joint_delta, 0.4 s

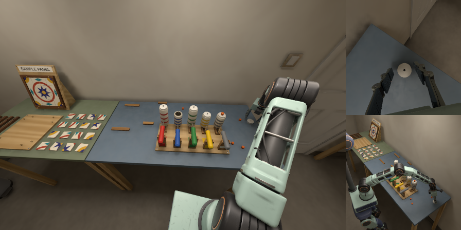R joints 20 57 -8 66 7 39 4, 683 -302 54, 27 -16 -95, -52 -86 0, 64. Torso joints 397. Base. Camera -1 152 675, 68 14 -72, 21 -98 0

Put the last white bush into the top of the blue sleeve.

R501510501501501488500499 B500500500
